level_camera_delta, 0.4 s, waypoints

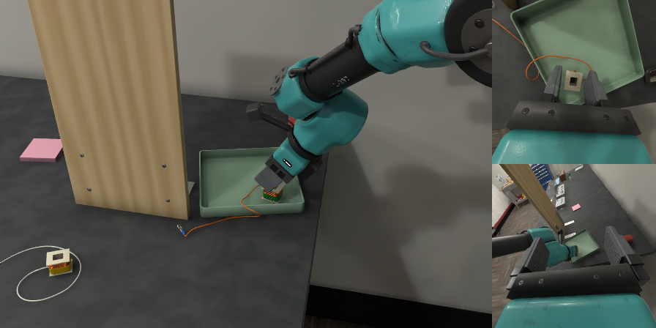R 258 262 824, -96 18 23, 26 18 95, 94. L 48 550 765, -50 82 27, 46 0 89, 39. Camera 607, 0 57 82, 100 0 0

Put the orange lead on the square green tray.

R500500500 L476483441500476501482
